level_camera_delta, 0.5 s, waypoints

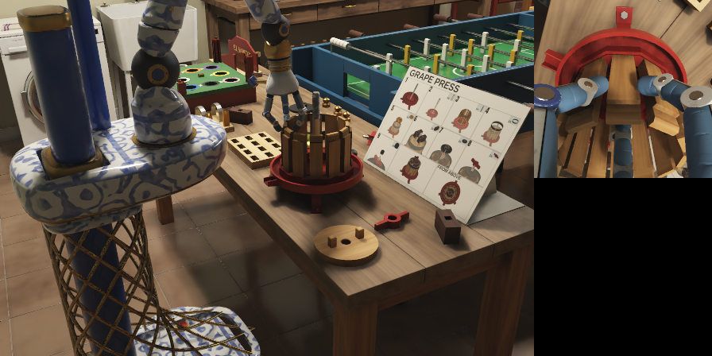R 31 541 1404, 8 100 -4, 88 -5 47, 35, tips 0 -25 146, 20 13 146, -24 14 148. Base. Camera 707, -2 45 89, 100 4 0

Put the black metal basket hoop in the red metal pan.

R506448523500500500505t500497501i504501501m499500499 B500500500
